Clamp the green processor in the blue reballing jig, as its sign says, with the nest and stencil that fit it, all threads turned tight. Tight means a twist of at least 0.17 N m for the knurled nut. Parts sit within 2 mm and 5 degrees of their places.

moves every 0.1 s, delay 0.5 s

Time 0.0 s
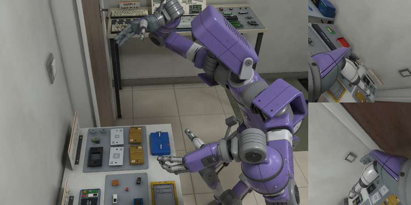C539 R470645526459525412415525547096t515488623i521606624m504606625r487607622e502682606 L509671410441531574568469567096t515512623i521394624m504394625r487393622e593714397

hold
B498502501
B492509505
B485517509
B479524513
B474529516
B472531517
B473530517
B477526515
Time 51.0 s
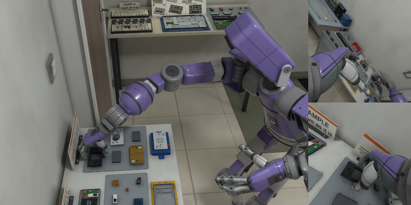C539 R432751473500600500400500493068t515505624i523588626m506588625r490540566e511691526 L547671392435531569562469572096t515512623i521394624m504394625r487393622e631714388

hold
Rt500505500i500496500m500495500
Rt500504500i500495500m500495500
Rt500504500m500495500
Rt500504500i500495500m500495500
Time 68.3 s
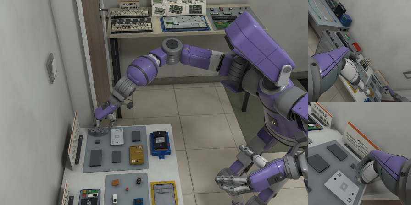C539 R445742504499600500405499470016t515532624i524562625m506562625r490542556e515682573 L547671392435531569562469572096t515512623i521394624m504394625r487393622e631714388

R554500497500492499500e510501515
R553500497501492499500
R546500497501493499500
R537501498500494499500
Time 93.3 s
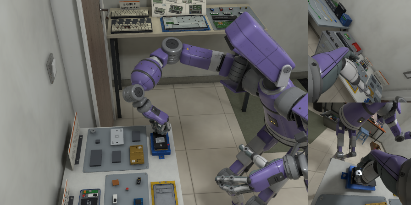C539 R499744501500600501588501453015t515531625i525560626m506561625r490542556e515680571 L547671392435531569562469572096t515512623i521394624m504394625r487393622e631714388

hold
hold
R500500499500497500500t503521493i497490496m500492496r500501500
R500500499500494500500t501509498i499496499m500497499
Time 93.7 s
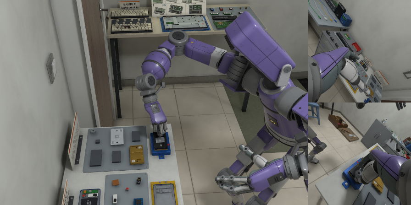C539 R499744502500600500526500404015t515531625i525560626m506561625r490542556e523683588 L547671393435531569562469572096t515512623i521394624m504394625r487393622e631714388

R500500499501486500500t500499500i501500500m500501500r500499500
R500500500501476500500i501501500r500499500
R500501500501460500500t499499500i500502500m500502500
R500500500500447500500t499498500i500502500m500502500
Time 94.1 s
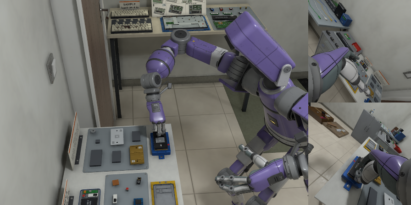C539 R499744502500600499519499402015t515531625i524560626m506561625r490542556e524683589 L547671392435531569562469572096t515512623i521394624m504394625r487393622e631714388

R500500499500439500500t500496500i499504500m500504500r500500501
R500500499500437500500i499505500m500505500r500499505
R500500500500439500500t500499499m500503500r500498507e485496447
R500500500501439500500i500501499r500498506
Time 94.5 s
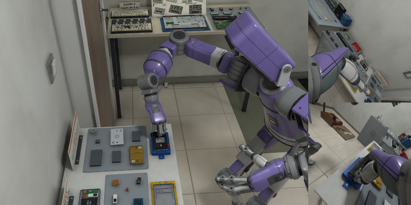C539 R499744502500600500544500410019t515528625i525562626m506563625r490542556e520683582 L547671392435531569562469572096t515512623i521394624m504394625r487393622e631714388

R499500500501439500500r500499505
R499500500501438501500t500501500e497491462
R499500500501438501500r500500502e501483470
R500499501501438501500e504476478
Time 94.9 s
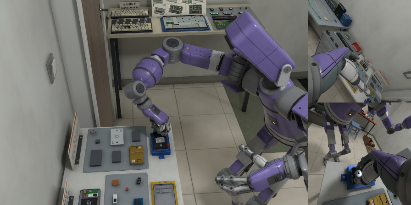C539 R499744501500600499597500477027t515525625i524567626m506567625r490541559e511683561 L547671392435531569562469573096t515512623i521394624m504394625r487393622e631714388

R500500501501438501500
R499500501500438501500
R499500500500439500500r500500501e503489507
R500499500500439500500
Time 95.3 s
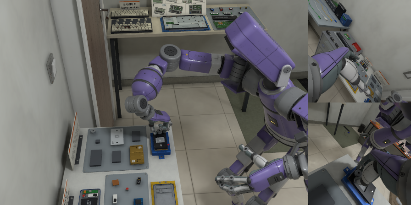C539 R499744501500600499580500560027t515526624i524567625m506568625r490540565e510679546 L547671392435531569562469572096t515512623i521394624m504394625r487393622e631714388

R501500500501439500500
R500500500500439500500
R500500500500440500500
R501500500500438500500e508515554
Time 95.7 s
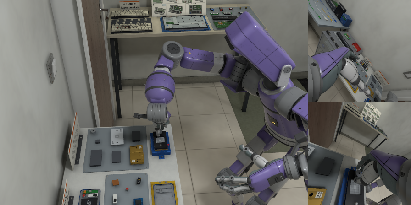C539 R499744501500600499502501600026t515526624i524567625m506568625r490540565e512673545 L547671392435531569562469572096t515512623i521394624m504394625r487393622e631714388

R501500500500439500500e512526563
R500500500499440499500e520529567
R499500500499442500500
R499500501499444500500
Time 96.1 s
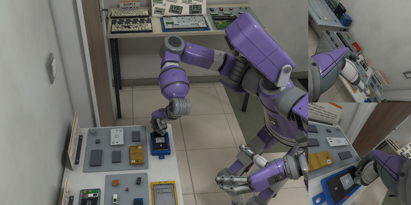C539 R499744501500600500423500564026t515526624i524567625m506568625r490540566e513671558 L547671392435531569562469572096t515512623i521394624m504394625r487393622e631714388

R498499501499462501500
R498499500499485501500
hold
hold
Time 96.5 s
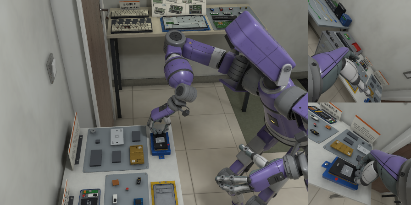C539 R499744501501600500402501481026t515526624i524567625m506568625r490540566e520682583 L547671392435531569562469572096t515512623i521394624m504394625r487393622e631714388

R500501500500501499500t500502500m500498500
R500501501500502499500t500505500i500497501m500495500
R500500500500503499500t500505500m500495500
R500500500500506500500t500500499i499495500m500495500
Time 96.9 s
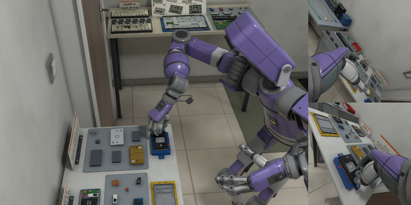C539 R499744501499600500420499440026t515526624i524567625m506568625r490540566e525685591 L547671392435531569562469572096t515512623i521394624m504394625r487393622e631714388

R499500500500513500500t500499500i499493500m500499500
R500500500500522500500
R500500500500539500500t500504499i500499499m500497499e481488467
R500501500500553500500t501512497i499495498m500494498r500501498
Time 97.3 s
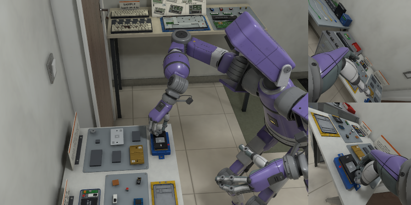C539 R499744501500600500419500441022t515528625i524566626m506565625r490540566e525685591 L547671392435531569562469572096t515512623i521394624m504394625r487393622e631714388

R499501500501560500500t502519494i498492496m499490496r500500497e475484439
R500500500501562500500t502520493i498490496m499489495r500500497
R500500500501562500500t503521493i498490496r500500497e486489441
R500500500501561500500r500500497e493484449
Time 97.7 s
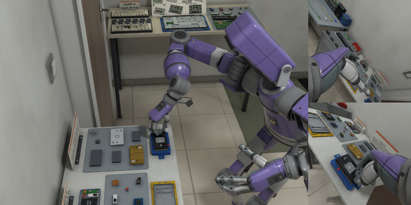C539 R499744501500600500407500463020t515528625i524561626m506563626r490540566e520682584 L547671392435531569562469572096t515512623i521394624m504394625r487393622e631714388

R500499501501562501500t502520494r500500497e498482455
R500499500500561501500i499490497m500490496r500500497e500489465
R500499500500561500500
R500500500500562500500r500501497e498507486
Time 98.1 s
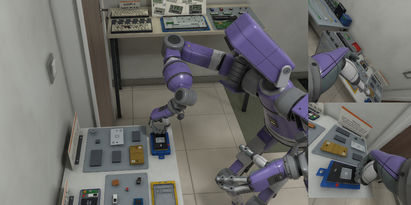C539 R499744501501600500412501547016t515531624i523561625m506561625r490540563e512677559 L547671392435531569562469572096t515512623i521394624m504394625r487393622e631714387

R500500500500562500500
R500499500500561500500
R500500500500560500500m499489495r500501499
R500500500500560500500e500506521
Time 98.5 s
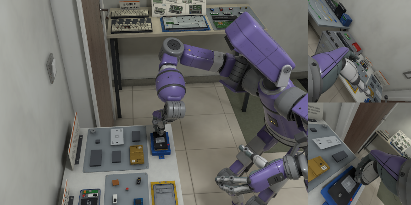C539 R499744501500600500482500598016t515531624i524561625m506562625r490540559e511673544 L547671392435531569562469572096t515512623i521394624m504394625r487393622e631714388

R500500500500561500500
R500500500500560500500r499501499
R500500499500561500500
R500500499500560501500
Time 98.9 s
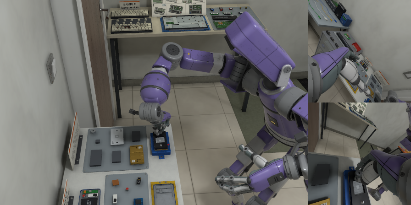C539 R499744501500600500566500575015t515531624i524561625m506562625r490541557e510678545 L547671392435531569562469572096t515512623i521394624m504394625r487393622e631714388

R500500500500561501500
R500500500499561500500
R500500499499560500500
R500500499499556500500
